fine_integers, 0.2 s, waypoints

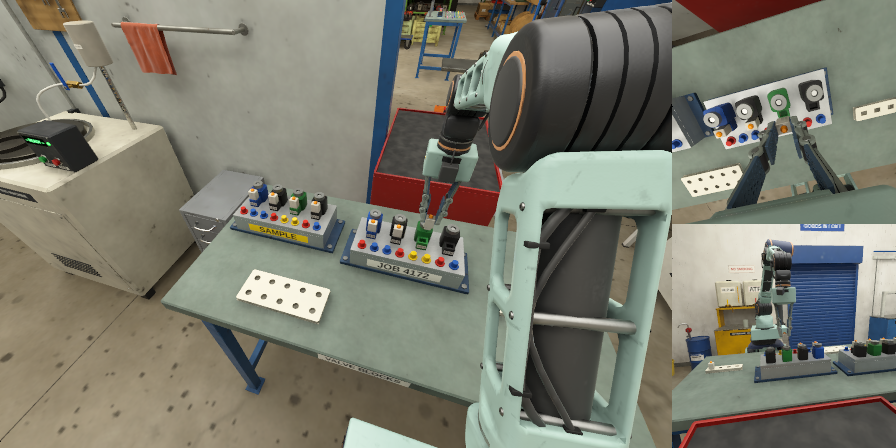R 549 75 191, -1 0 -100, 0 -100 0, 23. Base. Head 17 44. Camera -1 159 640, 69 21 -69, 29 -96 0
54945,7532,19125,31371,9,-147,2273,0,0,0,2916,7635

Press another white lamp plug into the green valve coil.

54916,7627,16425,31401,21,-94,1295,17,0,0,2919,7632
